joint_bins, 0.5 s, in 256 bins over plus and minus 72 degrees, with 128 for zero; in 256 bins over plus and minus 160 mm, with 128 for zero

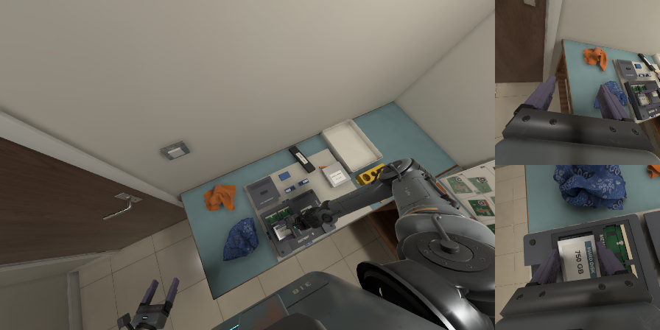R joints 33 53 -120 93 5 1 -161, 144 -192 68, 0 60 -80, 100 0 0, 69. L joints -48 81 -48 120 47 4 -123, 182 333 259, 70 -38 -61, -29 -93 24, 80. Torso joints 705. Base. Head -25 68. Camera 212 -24 1013, 34 -16 -93, -42 -91 0

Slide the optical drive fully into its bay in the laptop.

128 128 128 128 128 128 128 228 128 128 128 128 128 128 128 217 128 128 128 128 128 128
